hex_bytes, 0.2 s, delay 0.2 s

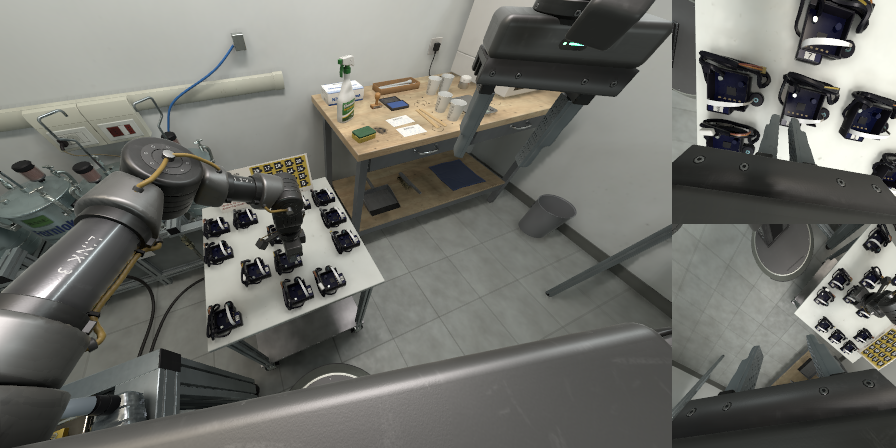R 189 155 239, 0 100 0, -96 0 27, 62. L -147 656 388, -8 100 -3, -38 0 93, 14. Base. Head -10 51. Camera 1463, 0 78 63, 100 0 0

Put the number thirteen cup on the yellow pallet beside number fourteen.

80080080080080080070A7F8806906800800800DF3800800800800800
